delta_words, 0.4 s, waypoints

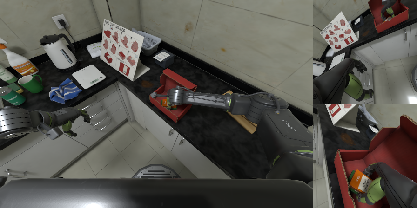R 81 588 419, -1 100 0, 9 0 100, 56, tips 14 11 124, 23 82 126, 6 82 125, -10 43 56, -22 42 51. L -332 483 213, -3 100 -8, -33 -8 -94, 57, tips 15 -11 124, 24 -83 125, 6 -83 125, -10 -40 66, -21 -39 60. Base. Head 0 55. Camera 1411, 0 82 57, 100 0 0

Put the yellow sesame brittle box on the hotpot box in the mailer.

R left 3 up 57 near 3 tipaway 12 cw 7 tipright 10 open 6t501497500i500503500m500503500r500497509l500498507 L right 0 open 1t500500500i500500500m500500500r500500500l500500500 B500500500
